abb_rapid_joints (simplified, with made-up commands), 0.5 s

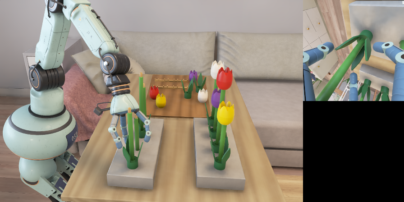R joints 39 13 107 -16 26 -81, 398 -392 145, 23 -46 -86, 58 77 -26, 84, tips 0 -50 146, 43 25 146, -44 25 146. Torso joints 240. Base. Camera 533 -1145 665, -8 89 -45, 100 8 -1
MoveAbsJ [39.0,13.0,106.8,-16.5,25.7,-80.8], v10, fine, tool0;
g_MoveTo 84.0;
Set_thumb [0.0,-49.9,146.2];
Set_index [43.1,24.8,146.4];
Set_middle [-43.6,25.3,146.4];
Set_torso [239.7];
Set_base [0.0,0.0,0.0];

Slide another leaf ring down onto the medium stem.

MoveAbsJ [34.4,1.2,108.6,-16.5,36.5,-78.6], v200, fine, tool0;
g_MoveTo 86.8;
Set_thumb [0.0,-51.1,146.2];
Set_index [44.5,25.8,146.3];
Set_middle [-44.9,25.9,146.2];
Set_base [-0.1,0.1,0.0];
